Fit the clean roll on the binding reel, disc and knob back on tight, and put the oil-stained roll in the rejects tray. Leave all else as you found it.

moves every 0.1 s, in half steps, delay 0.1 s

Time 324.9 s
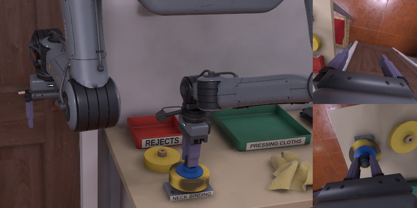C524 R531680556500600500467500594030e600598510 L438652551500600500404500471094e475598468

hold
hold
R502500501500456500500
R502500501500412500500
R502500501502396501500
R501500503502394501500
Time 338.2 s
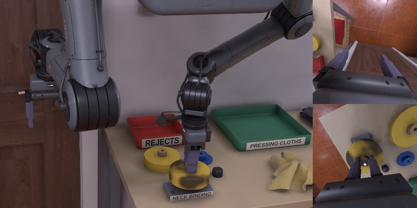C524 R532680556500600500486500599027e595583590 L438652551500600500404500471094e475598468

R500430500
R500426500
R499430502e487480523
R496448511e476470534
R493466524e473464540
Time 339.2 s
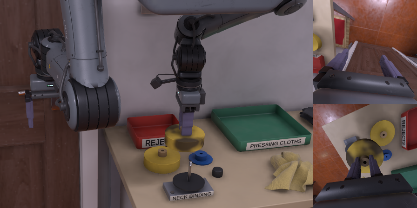C524 R525666579501600499486501599027e590570602 L438652551500600500404500471094e475597468

R470520596e487488511
R471520594e483496506
R471520594
R472520592
R471520594
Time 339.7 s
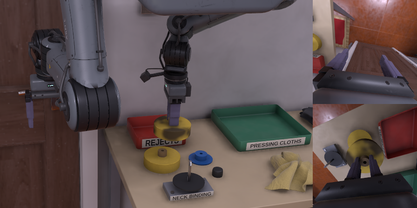C524 R518671603500600499486501599027e583568605 L438652551500600500404500471094e475598468

R471522594
R471520594
R472520592
R474520589
R479516573
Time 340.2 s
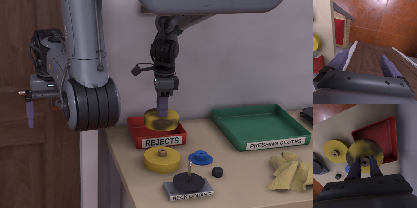C524 R509678630500600499486501599027e565566604 L438652551500600500404500471094e475598468

R485512554
R495514529
R499516509
hold
hold
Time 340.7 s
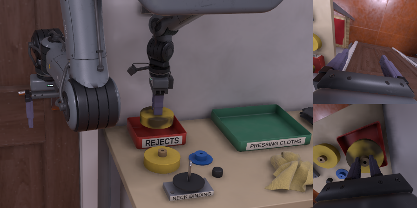C524 R508681635500600500486500599027e555567601 L438652551500600500404500471094e475598468

hold
hold
R500500500
R500508500
R499520497
R499530495
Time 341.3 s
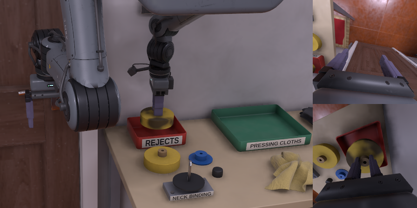C524 R508682636500600500486500599027e553568599 L438652551500600500404500471094e475598468

R501540494500502500500
R503542495
R496528502503500502500
R492516507
R500514507e490508485 Le500500500
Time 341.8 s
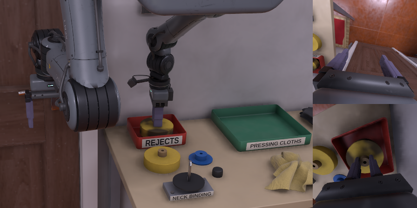C524 R507691634499600501486499599027e541573589 L438652551500600500404500471094e475598468

R503514502498500499527e496502486
R503516495e502500492
R510518490e504504500
Re504500505
R502502504
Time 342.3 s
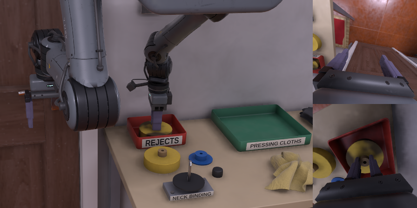C524 R508694634500600500486500599038e541573588 L438652551500600500404500471094e475597468

hold
hold
hold
hold
hold
